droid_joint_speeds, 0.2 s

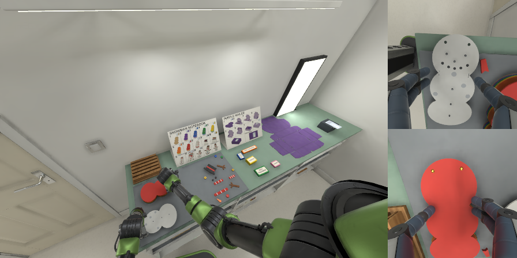R joints -33 19 65 -18 -48 -151, 565 69 915, 0 1 -100, -98 -21 0, 67, tips 0 -41 145, 12 43 147, -12 44 147. L joints -5 -26 115 -12 -50 -160, 358 215 926, 0 0 -100, 99 17 0, 82, tips 0 50 146, 12 -49 146, -12 -49 147. Torso joints 807. Base. Camera 114 -16 1819, 72 -16 -68, -21 -98 0

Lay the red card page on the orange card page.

[0.00, 0.01, -0.05, -0.01, 0.04, 0.02, 0.58, 0.000, 0.000, 0.000, 0.000, 0.000, 0.000, 0.000, 0.000, 0.000, 0.00, 0.00, 0.00, 0.00, 0.00, 0.00, 0.35, 0.000, 0.000, 0.000, 0.000, 0.000, 0.000, 0.000, 0.000, 0.000, 0.000, 0.000, 0.000, 0.00]
